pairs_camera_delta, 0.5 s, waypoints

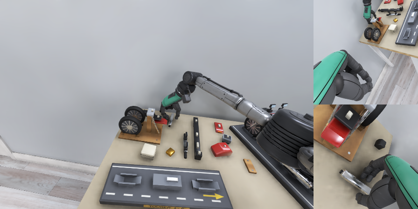R 72 59 667, 18 79 59, -95 -1 30, 30, tips 15 24 125, 24 69 125, 6 70 126, -10 40 66, -22 39 60. L -384 -1 196, -7 84 54, -65 37 -66, 0, tips 15 -39 123, 18 -50 125, 6 -44 68, -10 -41 61, -22 -41 55. Base. Camera 425, 7 -84 -54

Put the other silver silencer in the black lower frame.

R: position x=+1 y=+1 z=+1 rotation rx=+0.1 ry=+0.8 rz=-0.2 grip=-13 thumb thumb_x=+0 thumb_y=+8 thumb_z=+0 index index_x=+0 index_y=-6 index_z=+0 middle middle_x=+0 middle_y=-7 middle_z=+0 ring ring_x=+0 ring_y=+0 ring_z=+0 little little_x=+0 little_y=+0 little_z=+0 | L: position x=+0 y=+0 z=+0 thumb thumb_x=+0 thumb_y=-2 thumb_z=-1 index index_x=+0 index_y=+3 index_z=-1 middle middle_x=+0 middle_y=+1 middle_z=+1 ring ring_x=+0 ring_y=+0 ring_z=+0 little little_x=+0 little_y=+0 little_z=+0 | base forward=+0 left=+0 turn_left=+0.1
